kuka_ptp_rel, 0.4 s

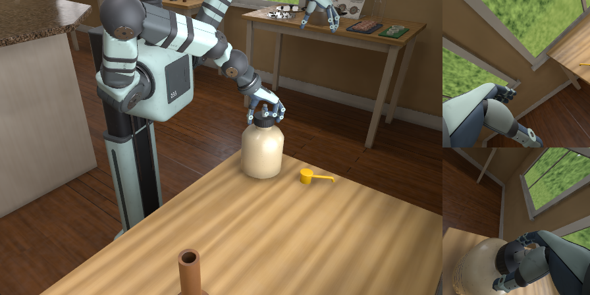R joints 153 27 43 122 27 -11 -33, 446 -61 171, -1 0 -100, 77 64 -1, 70, tips 13 -2 105, 20 81 105, 5 81 105, -8 34 55. L joints 164 30 45 85 68 -33 -41, 506 245 366, 0 0 -100, -100 0 0, 81, tips 13 10 103, 18 -89 104, 3 -89 105, -11 -90 102. Torso joints 680. Base. Camera 717 -918 641, -36 76 -54, 90 43 0

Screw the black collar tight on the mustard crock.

R: PTP_REL {A1 -8.61, A2 -0.56, A3 -3.60, A4 -16.89, A5 -15.28, A6 -31.95, A7 -42.01}
R: GRIP(70.5)
R: SET_ring({ring_x 0.0, ring_y 0.3, ring_z 1.4})
